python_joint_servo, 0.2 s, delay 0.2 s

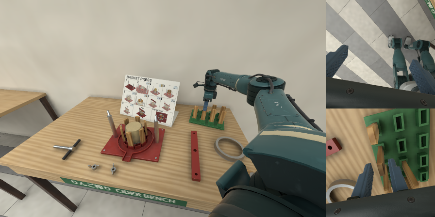R joints 95 66 -110 45 -77 81 -57, 462 -633 133, 0 0 -100, 57 -82 0, 28. L joints 128 66 -93 106 -64 115 37, 363 327 391, -1 -1 -100, -15 -99 1, 110. Torso joints 403. Base. Head -35 34. Camera 102 -51 549, 68 -48 -56, -58 -82 0
right.servo_j([1.661, 1.148, -1.917, 0.787, -1.353, 1.411, -0.988])
right.gripper.move(0.028)
left.servo_j([2.228, 1.160, -1.625, 1.856, -1.125, 2.011, 0.645])
left.gripper.move(0.110)
torso.move(0.403)
base.move(0.000, 0.000, 0.000)
head.move(-0.613, 0.594)

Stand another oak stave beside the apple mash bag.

right.servo_j([1.660, 1.148, -1.917, 0.786, -1.352, 1.411, -0.989])
right.gripper.move(0.000)
